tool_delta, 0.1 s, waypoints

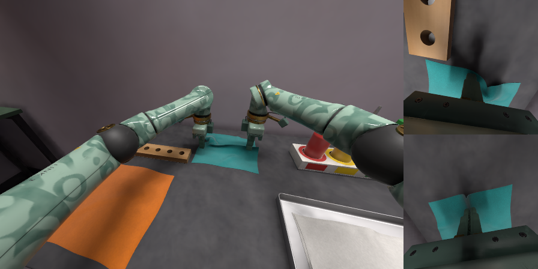R 191 348 422, 0 100 0, -23 0 -97, 2. L 1 370 458, 0 100 1, 23 -1 97, 0. Base. Camera 1234, 0 57 82, 100 0 0

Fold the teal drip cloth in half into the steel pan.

R500500500499500500498 L503491505501500500500 B500500500
